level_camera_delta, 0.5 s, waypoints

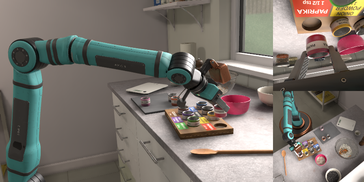R 278 316 932, 65 71 27, -39 0 92, 43. Camera 410, -2 25 97, 100 7 0

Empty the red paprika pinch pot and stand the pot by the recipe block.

R499527496500500500492
